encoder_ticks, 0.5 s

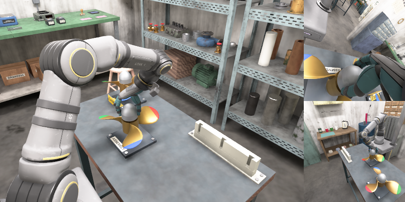R joints -42 30 -27 88 44 90 -132, 390 224 134, 0 0 -100, -74 67 0, 50, tips 12 7 105, 19 69 106, 4 71 105. Torso joints 544. Base. Camera 64 -340 589, 51 67 -53, 79 -61 -1
1574,2386,1739,3044,2546,3070,541,50,12,7,105,19,69,106,4,71,105,544,0,0,2048

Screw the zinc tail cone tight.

1426,2080,1674,3427,2572,2469,1178,36,14,32,101,18,54,103,4,61,103,544,0,0,2048
